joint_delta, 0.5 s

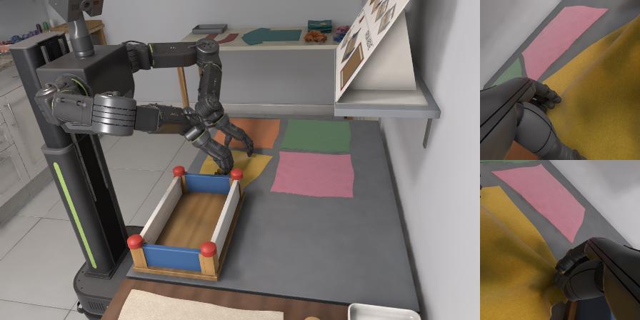R joints 102 33 -122 117 46 -65 102, 503 -94 52, 0 0 -100, 100 -3 0, 0, tips 15 47 100, 18 56 105, 3 46 104, -10 47 102, -23 49 92. L joints 87 34 -112 112 37 -67 95, 511 78 15, 2 0 -100, -100 3 -2, 76, tips 13 5 104, 17 -84 105, 3 -83 105, -11 -84 102, -23 -83 88. Torso joints 645. Base. Camera 829 -1072 713, -22 82 -52, 97 22 -7

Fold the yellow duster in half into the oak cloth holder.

R507496491499502506505500t502519487i499482494m501494497r500500500l500500500 L497497492495493507506494t500494500i500505500m500505500r500506500l500505502 B500500500
